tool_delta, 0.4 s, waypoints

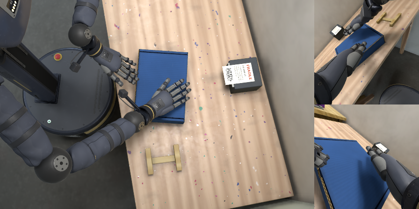R 33 1201 293, 14 95 29, 82 -28 51, 30, tips 56 104 74, 27 144 96, 4 153 102, -18 145 97, -40 125 83. L -170 1153 368, -14 98 -12, -95 -10 29, 28, tips 55 -104 74, 26 -143 97, 4 -150 106, -17 -141 102, -40 -124 84. Base. Camera 1266, 1 98 21, 100 -1 0

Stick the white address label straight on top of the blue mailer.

R500500500500500500499t499500500m500500500r500500500l500500500 L500500500500500500507t519519511i499509510m500503502r500505504l500502502 B500500500
